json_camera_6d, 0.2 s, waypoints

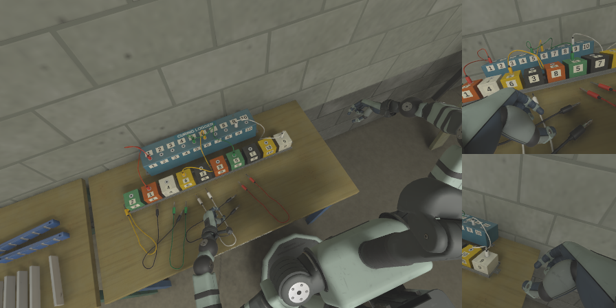R 496 -153 992, -51 52 69, -24 -85 47, 15, tips 13 20 104, 12 59 106, 6 36 62, -8 34 55. L -46 258 1059, 50 -3 87, 60 73 -32, 15, tips 13 -20 105, 13 -59 105, 6 -36 62, -8 -34 56. Base. Camera 1915, -6 -46 -89
{"right": {"position": [0.496, -0.153, 0.992], "rotation": [-0.829, -0.073, -0.554, -0.237, -0.852, 0.466], "gripper": 0.015, "thumb": [0.013, 0.020, 0.104], "index": [0.012, 0.059, 0.106], "middle": [0.006, 0.036, 0.062], "ring": [-0.008, 0.034, 0.055]}, "left": {"position": [-0.046, 0.258, 1.059], "rotation": [0.623, -0.685, -0.378, 0.605, 0.728, -0.322], "gripper": 0.015, "thumb": [0.013, -0.020, 0.105], "index": [0.013, -0.059, 0.105], "middle": [0.006, -0.036, 0.062], "ring": [-0.008, -0.034, 0.056]}, "base": [0.000, 0.000, 0.000]}

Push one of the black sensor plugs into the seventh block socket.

{"right": {"position": [0.496, -0.153, 0.992], "rotation": [-0.829, -0.074, -0.554, -0.236, -0.852, 0.467], "gripper": 0.015, "thumb": [0.013, 0.019, 0.105], "index": [0.012, 0.059, 0.105], "middle": [0.006, 0.036, 0.062], "ring": [-0.008, 0.034, 0.055]}, "left": {"position": [-0.038, 0.271, 1.064], "rotation": [0.529, -0.746, -0.404, 0.653, 0.662, -0.368], "gripper": 0.015, "thumb": [0.013, -0.020, 0.105], "index": [0.013, -0.059, 0.105], "middle": [0.006, -0.036, 0.062], "ring": [-0.008, -0.034, 0.056]}, "base": [0.000, 0.000, 0.000]}
